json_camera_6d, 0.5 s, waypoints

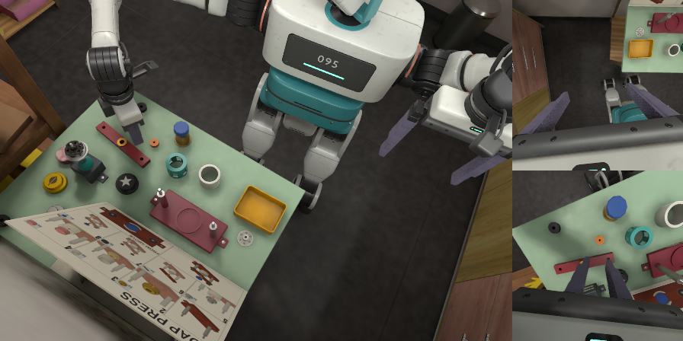R -313 -96 904, -11 42 90, 50 81 -31, 35. L 301 -15 642, -12 41 90, -92 -38 5, 128. Camera 1758, 12 -41 -90
{"right": {"position": [-0.313, -0.096, 0.904], "rotation": [0.859, -0.416, 0.298, 0.499, 0.808, -0.313], "gripper": 0.035}, "left": {"position": [0.301, -0.015, 0.642], "rotation": [-0.363, 0.829, -0.426, -0.924, -0.378, 0.053], "gripper": 0.128}}

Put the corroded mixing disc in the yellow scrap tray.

{"right": {"position": [-0.382, -0.089, 0.809], "rotation": [0.859, -0.412, 0.305, 0.498, 0.811, -0.307], "gripper": 0.029}, "left": {"position": [0.302, -0.015, 0.642], "rotation": [-0.363, 0.829, -0.426, -0.924, -0.378, 0.053], "gripper": 0.128}}
